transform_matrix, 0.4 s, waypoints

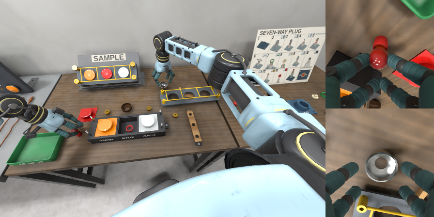R 623 -257 57, 0 0 -100, -2 -100 0, 53, tips 18 -35 131, 19 35 131, -19 35 131, -19 -35 131. L 502 210 54, 6 -34 -94, 95 31 -6, 16, tips 18 15 129, 19 -18 130, -19 -4 131, -19 5 131. Base. Camera 122 -30 528, 54 -24 -80, -41 -91 0
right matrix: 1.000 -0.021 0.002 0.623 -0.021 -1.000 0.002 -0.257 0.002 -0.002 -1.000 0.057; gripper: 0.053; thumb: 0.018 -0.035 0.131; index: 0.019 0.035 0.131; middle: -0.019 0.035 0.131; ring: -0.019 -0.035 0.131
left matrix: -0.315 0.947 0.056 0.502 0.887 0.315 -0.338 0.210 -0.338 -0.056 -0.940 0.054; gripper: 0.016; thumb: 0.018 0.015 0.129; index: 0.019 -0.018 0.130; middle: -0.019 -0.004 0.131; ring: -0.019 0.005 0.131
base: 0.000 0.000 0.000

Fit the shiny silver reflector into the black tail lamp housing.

right matrix: 1.000 -0.021 0.002 0.626 -0.021 -1.000 0.002 -0.260 0.002 -0.002 -1.000 0.030; thumb: 0.018 -0.034 0.131; index: 0.019 0.034 0.131; ring: -0.019 -0.034 0.131
left matrix: -0.315 0.947 0.056 0.502 0.887 0.315 -0.338 0.210 -0.338 -0.057 -0.939 0.054; gripper: 0.002; thumb: 0.018 -0.019 0.108; index: 0.019 0.032 0.082; middle: -0.019 0.042 0.077; ring: -0.019 -0.041 0.077
